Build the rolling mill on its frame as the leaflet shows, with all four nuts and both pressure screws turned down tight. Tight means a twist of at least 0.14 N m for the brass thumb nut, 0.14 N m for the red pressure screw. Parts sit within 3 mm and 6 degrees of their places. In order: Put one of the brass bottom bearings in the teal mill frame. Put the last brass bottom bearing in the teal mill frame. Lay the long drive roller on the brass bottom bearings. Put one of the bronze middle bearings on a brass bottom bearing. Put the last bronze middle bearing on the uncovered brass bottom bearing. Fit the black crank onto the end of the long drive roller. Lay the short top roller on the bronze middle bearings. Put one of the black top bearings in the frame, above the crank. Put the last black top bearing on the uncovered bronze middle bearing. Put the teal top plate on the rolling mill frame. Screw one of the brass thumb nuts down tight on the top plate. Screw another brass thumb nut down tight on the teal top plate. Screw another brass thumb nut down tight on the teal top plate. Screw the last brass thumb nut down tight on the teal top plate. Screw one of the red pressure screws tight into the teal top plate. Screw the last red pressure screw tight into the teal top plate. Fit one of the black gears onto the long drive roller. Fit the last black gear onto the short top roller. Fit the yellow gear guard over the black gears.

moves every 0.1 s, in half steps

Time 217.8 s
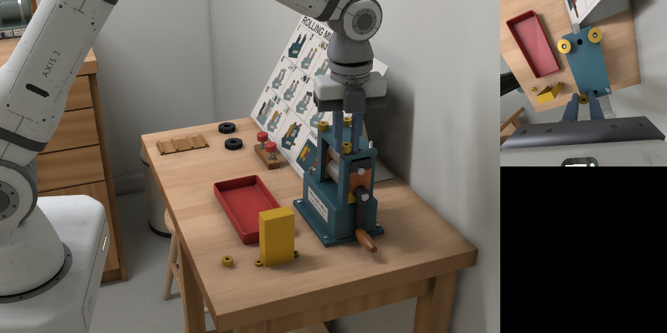C528 R539620489501600500600499498019e458524463

R501498498500628500500
R501498498500628500500
R501500498500628500500
R501500498500628500500
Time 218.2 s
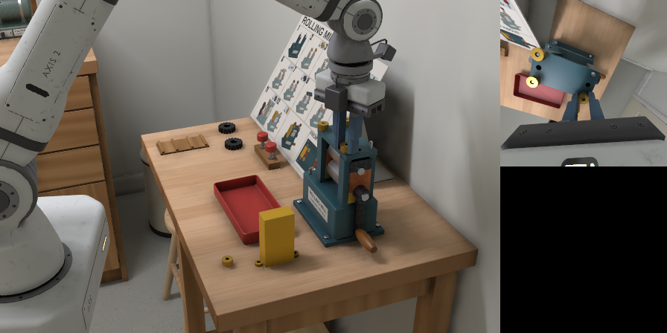C528 R539620489501600500570499428019e458524464

R501500498500628500500
R500498497500628500500
R500498497500628500500
R500498497500628500500
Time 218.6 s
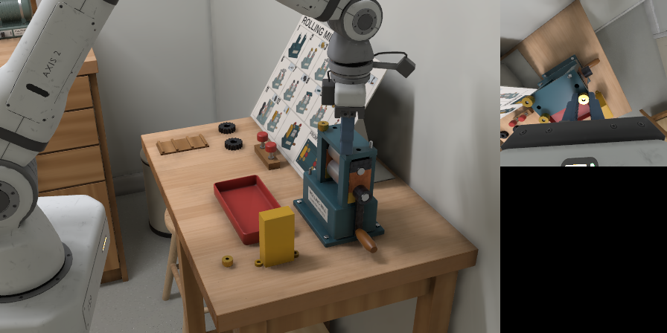C528 R539620489501600500477500403019e458524463

R500498497500628500500
R500500497500628500500
R500500497500628500500
R498498499500628500500
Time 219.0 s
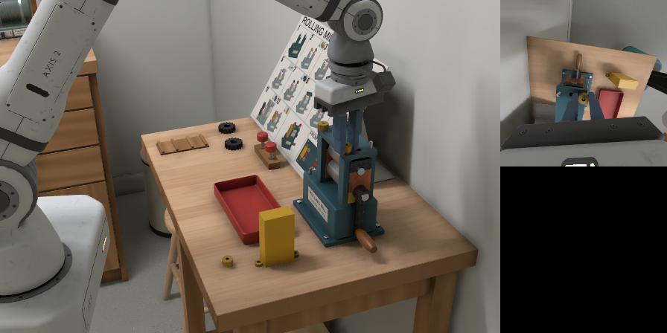C528 R539620489500600500410501457019e458524463

R498498499500628500500
R498498499500626500500
R498498499500626500500
R498498499500628500500
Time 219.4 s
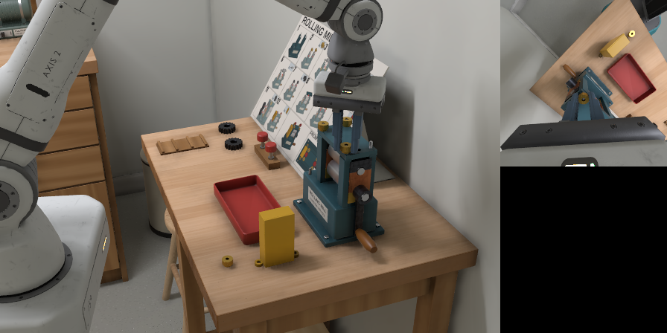C528 R539620489501600500410500543019e458524463

R498498499500612500510
R498498499500530500508
R498498499500438500500
R498500499500384500500
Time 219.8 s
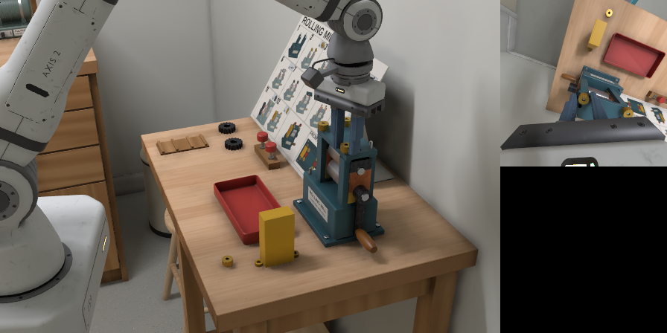C528 R539620489501600500424500565028e458524463

R500500500500372500500
R500500500500372500500
R500500500500372500500
R500500500500372500500
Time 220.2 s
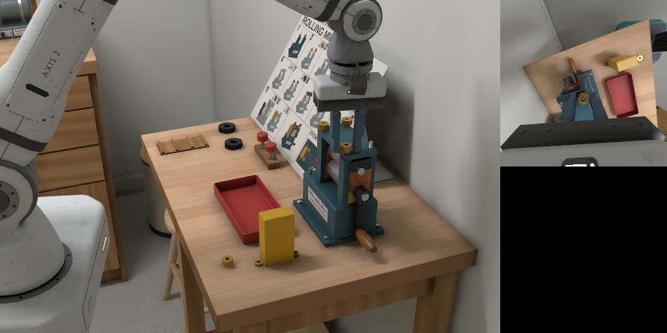C528 R539620489501600500402501481027e458524463

R500500500500372500500
R500500500500372500500
R500500500500372500500
R500500500500372500500
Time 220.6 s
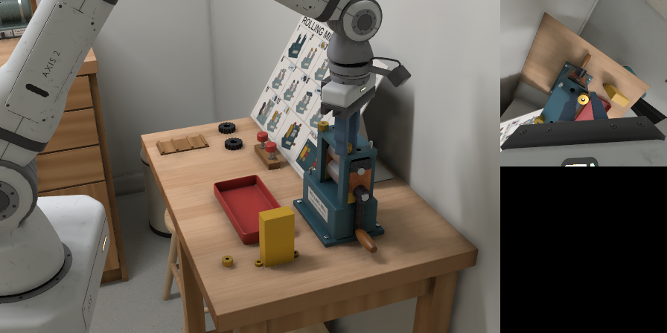C528 R539620489501600500454501411027e458524463

R500498500500372500500
R500498500500372500500
R500498500500372500500
R500500500500372500500
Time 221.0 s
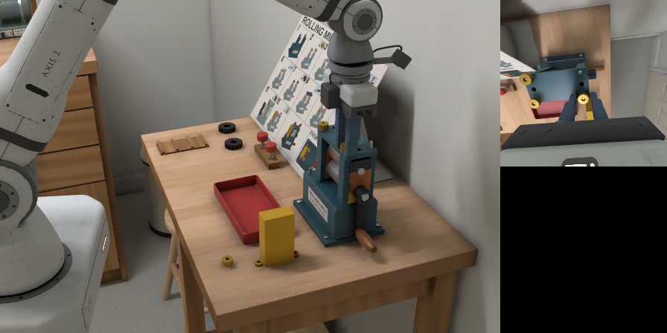C528 R539620489501600500540500408027e458524463

R500500500500372500500
R500500500498372499500
R500500500498372499500
R500500500500374500500
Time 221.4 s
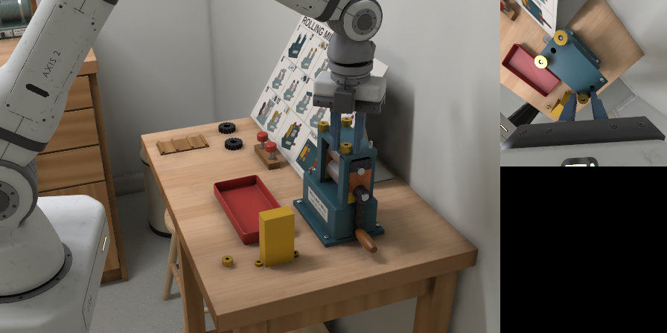C528 R539620489501600500597499474027e458524463

R500500500500374500500
R500500500500372500500
R497498500500372500500
R497498500500372500500
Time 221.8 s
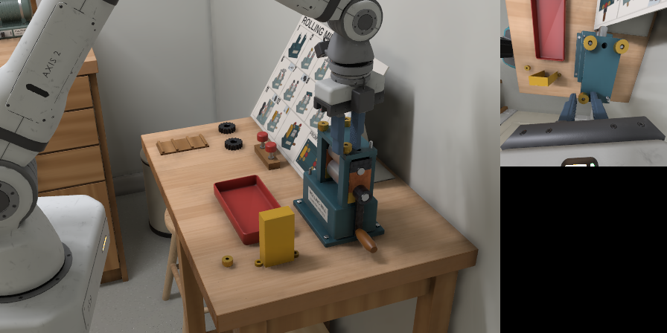C528 R539620489501600500581499559027e458524463

R500500500500372500474
R500500500500372500500
R500500500500388500500
R498500499500472500500
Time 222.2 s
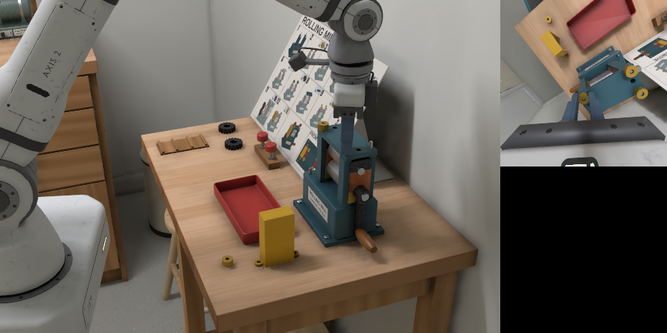C528 R539620489500600500508500600018e458524463

R500500500500564500500
R500500500500616500500
R500500500500626500500
R500500500500628500500
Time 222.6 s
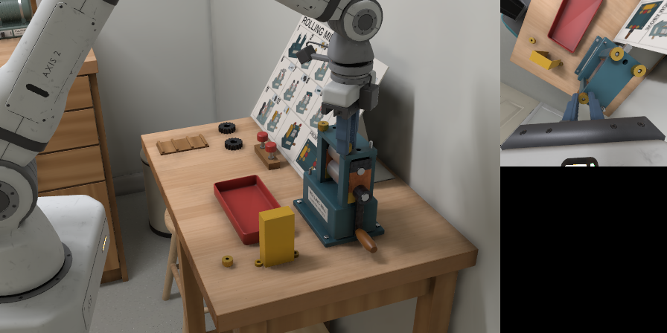C528 R539620489501600500564500577018e458524464

R500500500500628500500
R500500500500628500500
R500500500500628500500
R500500500500628500500
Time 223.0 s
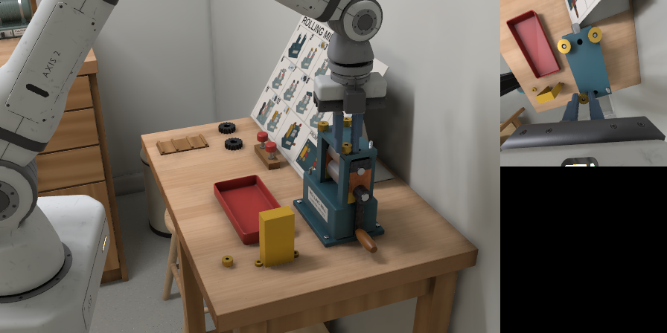C528 R539620489501600500600499499018e458524463

R501500498500628500500
R501498498500628500500
R501498498500628500500
R501498498500628500500
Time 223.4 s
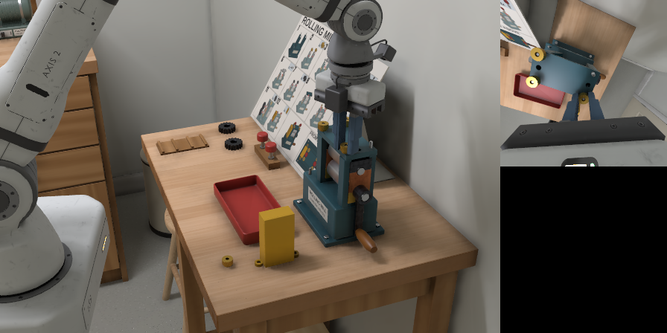C528 R539620489501600500561500421018e458524463

R501498498500628500500
R500498497500628500500
R500498497500628500500
R500498497500628500500
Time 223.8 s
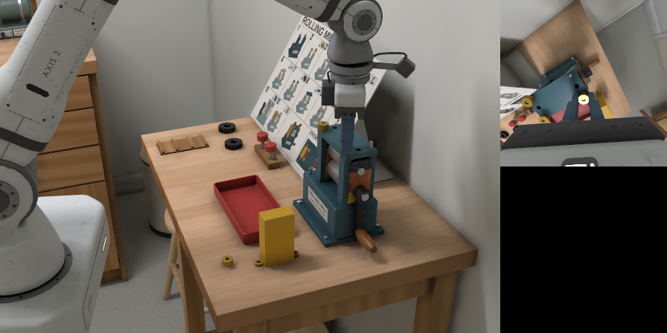C528 R539620489501600500477500403018e458524463

R500498497500628500500
R500498497500628500500
R500498497500628500500
R498498499500628500500
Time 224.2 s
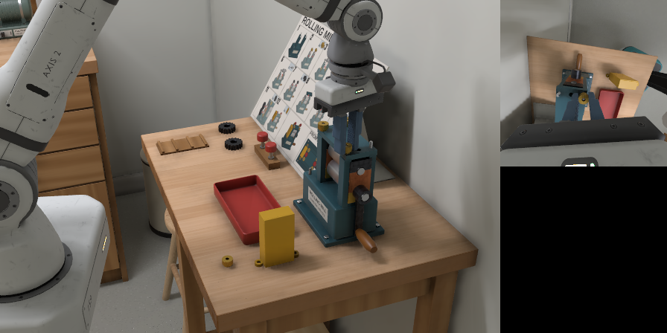C528 R539620489501600500410501457018e458524463

R498498499500622500500
R500500500500454500500
hold
hold
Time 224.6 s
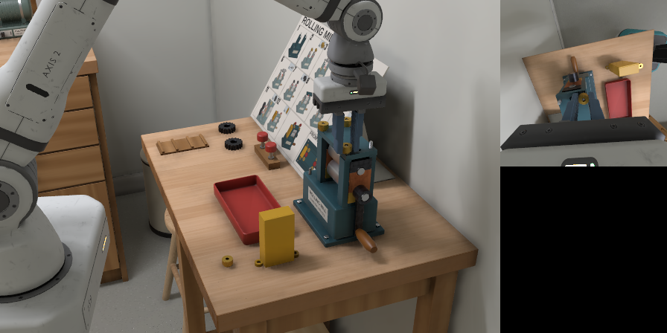C528 R539620489501600500402501479019e458524463

hold
hold
R500500500500522500500
R500500500500542500500
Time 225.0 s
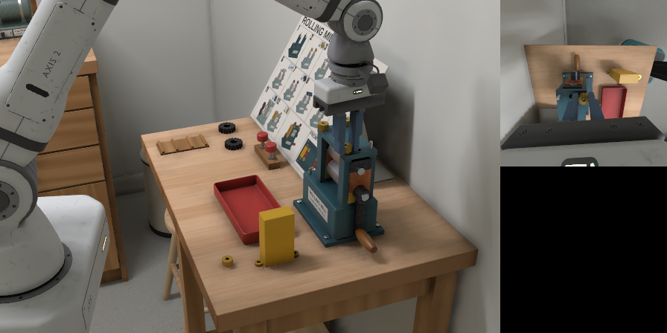C528 R539620489501600500407501463018e458524463

R500500500500552500500
R500500500500548500500
R500500500500538500500
R500500500500526500500
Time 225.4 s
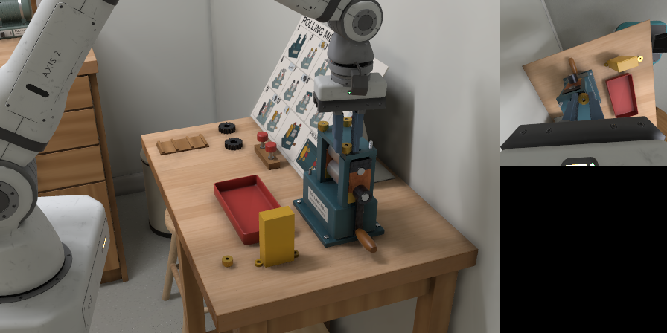C528 R539620489501600500400501493019e458524463

R500500500500514500500
hold
hold
R500500500500502500510
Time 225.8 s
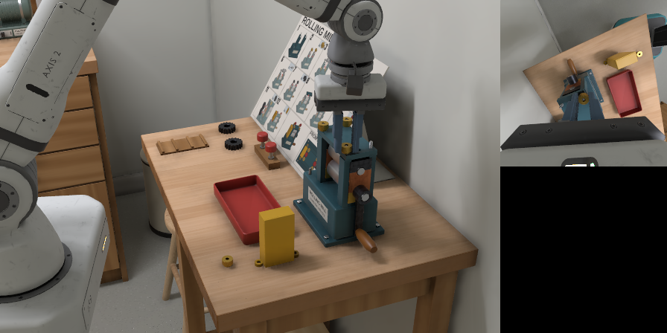C528 R539620489501600500400501499019e458524463

hold
hold
hold
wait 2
R500484500
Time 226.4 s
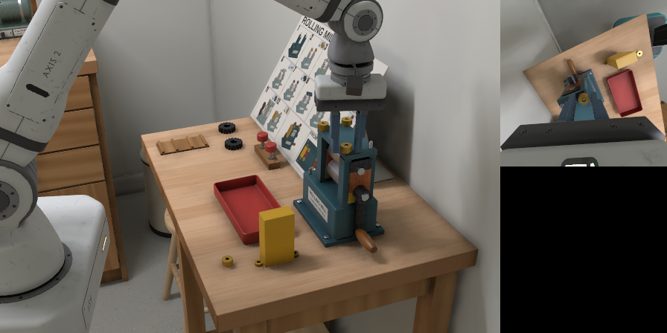C528 R539620489501600500400501500029e458524463

R496468499
R479464494500494500500
R459472488500486500503
R433492481500462500500
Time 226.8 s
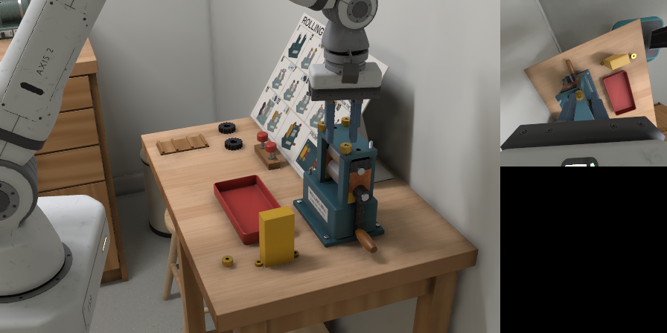C528 R535614488501600500400501495029e453521462

R413510475500438500505
R400528473500414500500
R398538472500400500508
R401548471500394500500
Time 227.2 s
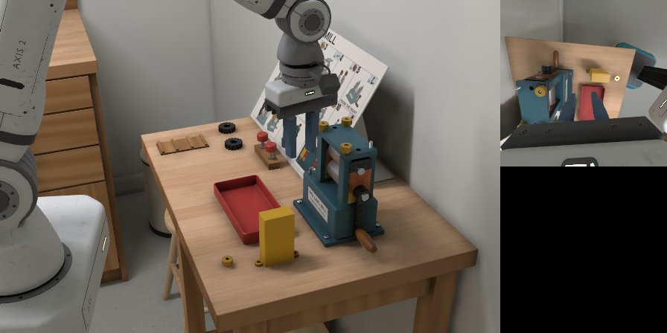C528 R517619483501600500417501444029e440514458

R404552471499392502500
R408558472499392502500
R411564474499392502500
R420574476500392500500
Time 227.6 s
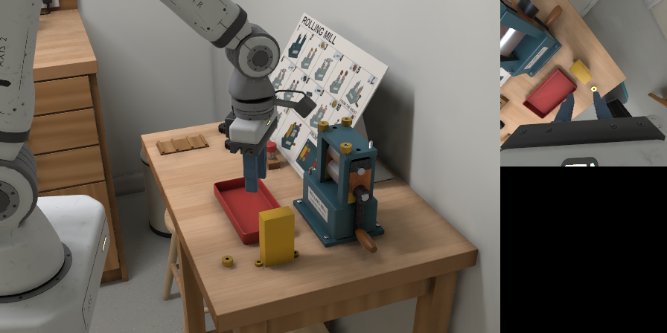C528 R500629478501600500469500405037e432511455

R430582479500394500500
R449592484500402500500
R467596490500416500500
R486590495500442500500
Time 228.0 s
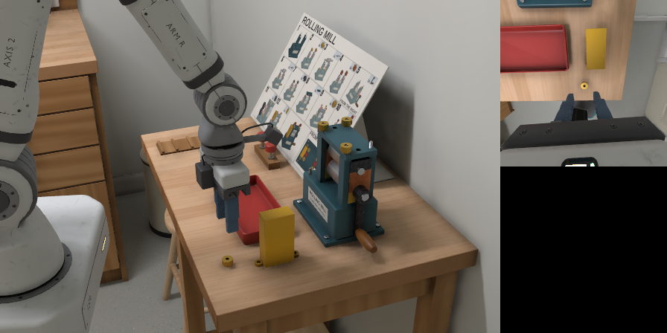C528 R487649474501600501545500411037e438513457

R497574498500468500500
R501554498
R500534500
R500516500
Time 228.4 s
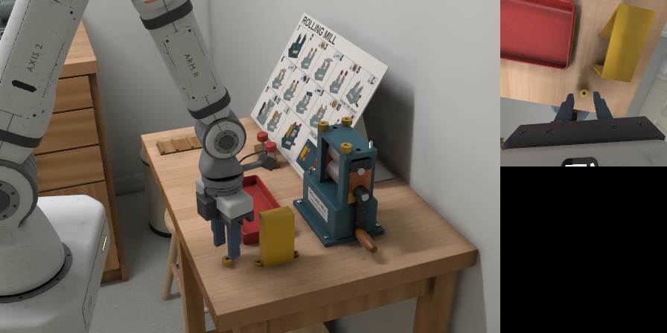C528 R487662473501600501557500418037e450519461

hold
R500500500
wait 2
R500512500
R501524498
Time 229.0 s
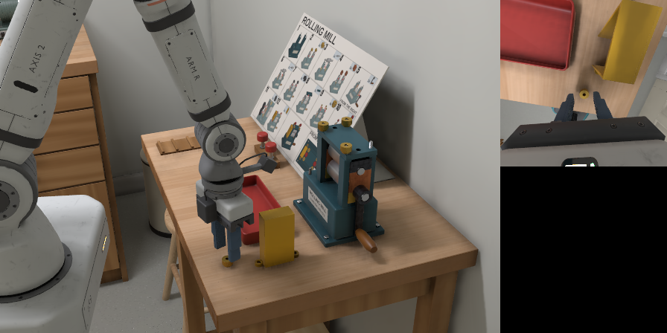C528 R487663473501600501557500418037e451520462

R501530498499498502500
R500524497
R498514499
hold
